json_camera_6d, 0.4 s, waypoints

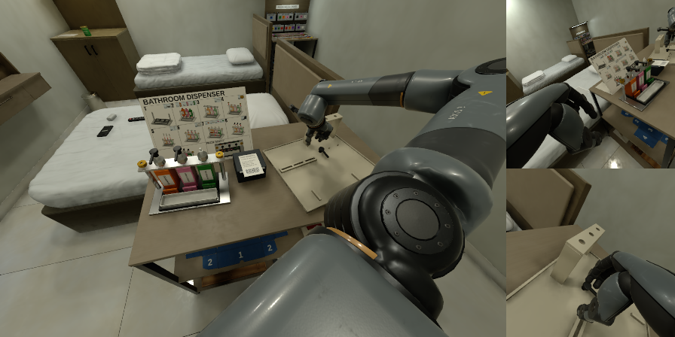R 266 -125 738, -1 59 81, 86 -41 31, 40, tips 17 19 124, 26 75 125, 6 76 125, -13 40 67. L -629 64 294, 34 58 74, -15 81 -57, 12, tips 17 -26 124, 25 -67 125, 6 -44 75, -13 -40 66. Base. Head -38 48. Camera 565, 0 -67 -74
{"right": {"position": [0.266, -0.125, 0.738], "rotation": [-0.516, -0.695, 0.501, 0.857, -0.413, 0.310], "gripper": 0.040, "thumb": [0.017, 0.019, 0.124], "index": [0.026, 0.075, 0.125], "middle": [0.006, 0.076, 0.125], "ring": [-0.013, 0.040, 0.067]}, "left": {"position": [-0.629, 0.064, 0.294], "rotation": [0.929, -0.082, -0.361, -0.150, 0.808, -0.570], "gripper": 0.012, "thumb": [0.017, -0.026, 0.124], "index": [0.025, -0.067, 0.125], "middle": [0.006, -0.044, 0.075], "ring": [-0.013, -0.040, 0.066]}, "base": [0.000, 0.000, 0.000], "head": [-0.662, 0.837]}

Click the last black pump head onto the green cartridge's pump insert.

{"right": {"position": [0.326, -0.117, 0.778], "rotation": [-0.512, -0.706, 0.490, 0.859, -0.411, 0.306], "gripper": 0.040, "thumb": [0.017, 0.019, 0.124], "index": [0.026, 0.075, 0.125], "middle": [0.006, 0.076, 0.125], "ring": [-0.013, 0.040, 0.067]}, "left": {"position": [-0.629, 0.064, 0.294], "rotation": [0.929, -0.082, -0.361, -0.150, 0.807, -0.571], "gripper": 0.012, "thumb": [0.017, -0.026, 0.124], "index": [0.026, -0.066, 0.125], "middle": [0.006, -0.043, 0.075], "ring": [-0.013, -0.040, 0.066]}, "base": [0.000, 0.000, 0.000], "head": [-0.662, 0.837]}
